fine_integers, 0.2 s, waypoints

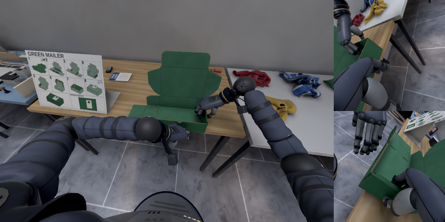R 523 -122 825, 0 0 -100, 2 100 0, 7, tips 16 39 122, 21 60 124, 4 62 124, -13 63 121, -28 62 109. L 359 -1 814, -1 0 -100, -64 77 0, 96, tips 15 12 123, 21 -106 124, 4 -106 125, -12 -107 121, -28 -103 103. Base. Head 8 49. Camera 127 11 1301, 65 9 -75, 14 -99 0
52288,-12217,82512,-277,-31373,-62,711,1602,3869,12177,2120,5983,12432,368,6177,12385,-1259,6339,12081,-2764,6171,10907,35889,-105,81425,10607,-29500,1,9600,1530,1206,12308,2082,-10572,12420,384,-10635,12514,-1210,-10657,12142,-2790,-10296,10303,0,0,0,1410,8508

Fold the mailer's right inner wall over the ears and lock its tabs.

52295,-12217,82604,-278,-31370,-72,0,1602,4869,11877,2020,4983,12132,468,5777,12285,-1260,6298,12054,-2763,6004,10910,35889,-99,81414,10608,-29499,0,9590,1566,1212,12354,2075,-10568,12421,393,-10596,12578,-1205,-10656,12140,-2828,-10498,10246,0,-1,2,1382,8509
